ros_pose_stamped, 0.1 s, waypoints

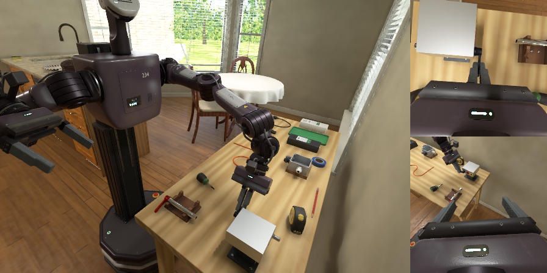R 347 -365 1104, 77 33 -55, 49 -86 17, 110. L 649 -70 867, -2 -50 -87, -100 3 1, 4. Camera 782 -493 1352, -48 73 -48, 82 57 4
right_pose: {position: {x: 0.3468, y: -0.3652, z: 1.1044}, orientation: {x: -0.840, y: -0.265, z: -0.471, w: 0.047}}
right_gripper: {position: 0.1100}
left_pose: {position: {x: 0.6487, y: -0.0696, z: 0.8667}, orientation: {x: 0.673, y: -0.693, z: 0.178, w: 0.188}}
left_gripper: {position: 0.0044}

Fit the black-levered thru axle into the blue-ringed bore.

right_pose: {position: {x: 0.3472, y: -0.3652, z: 1.1044}, orientation: {x: -0.840, y: -0.265, z: -0.471, w: 0.046}}
left_pose: {position: {x: 0.6518, y: -0.0682, z: 0.8665}, orientation: {x: 0.673, y: -0.692, z: 0.183, w: 0.184}}
left_gripper: {position: 0.0164}
